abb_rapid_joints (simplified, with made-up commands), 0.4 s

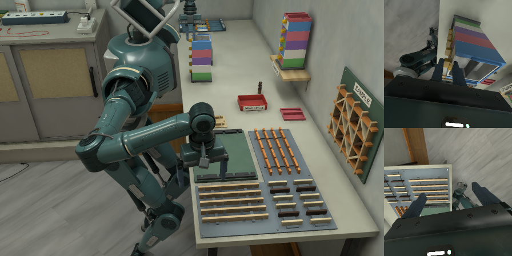R joints 114 91 -93 104 -85 110 -101, 343 -488 246, 0 0 -100, -90 -43 -1, 110. L joints 70 137 -71 107 124 -95 75, 123 545 232, 6 -31 -95, 98 19 0, 21. Torso joints 366. Base. Camera 453 -1220 960, -15 80 -59, 98 18 -1
T_ROB_R: MoveAbsJ [114.2,90.6,-93.1,104.0,-84.7,110.3,-100.9], v10, fine, tool0;
T_ROB_R: g_MoveTo 110.0;
T_ROB_L: MoveAbsJ [69.6,136.8,-70.7,106.8,123.5,-95.5,74.7], v10, fine, tool0;
T_ROB_L: g_MoveTo 20.8;
Set_torso [366.1];
Set_base [0.0,0.0,0.0];

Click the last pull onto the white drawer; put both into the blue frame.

T_ROB_L: g_MoveTo 32.8;
Set_base [0.0,0.2,0.0];
